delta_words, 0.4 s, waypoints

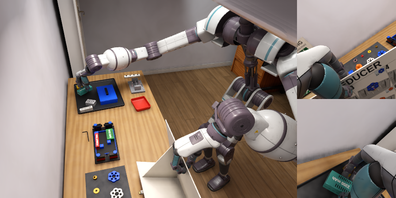R -411 880 1262, 0 100 0, -74 0 67, 34, tips 22 31 153, 33 85 154, 9 85 154. L 140 647 477, -1 100 0, 97 1 22, 0, tips 22 -47 153, 30 -66 155, 6 -66 154. Base. Camera 943, 2 61 79, 100 -3 0

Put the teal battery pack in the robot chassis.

R right 40 up 40 near 80 ccw 10 close 14t500510498i499495499m500494498 L right 1 up 2 away 1t502490497i500507497m501504498 B500500500
